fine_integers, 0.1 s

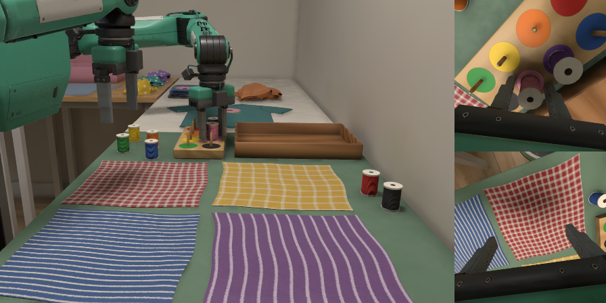R 452 -215 156, 0 0 -100, 0 100 0, 110. L 574 67 44, 0 0 -100, 70 71 0, 48. Base. Camera 788 -974 321, -16 94 -29, 99 17 1
45233,-21533,15566,-3,-31393,-16,11000,57441,6738,4382,11859,29079,21,4815,0,0,0

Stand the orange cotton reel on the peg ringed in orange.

45245,-21555,15556,0,-31403,-7,11000,57535,6688,4842,11857,29063,29,4815,0,0,0
